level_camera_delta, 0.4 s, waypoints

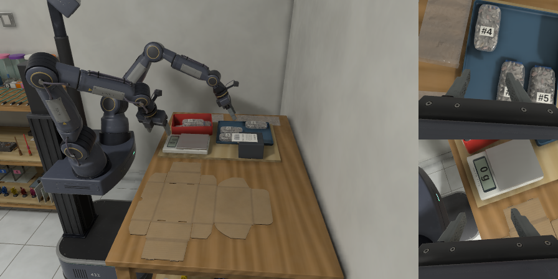R -213 579 1129, 16 88 44, 94 0 -33, 80. L 128 648 1449, 48 88 0, -1 0 -100, 63. Base. Camera 741, 0 48 88, 100 0 0

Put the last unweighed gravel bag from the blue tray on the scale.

R500500500500500500500 L614506507500503499503 B500500500
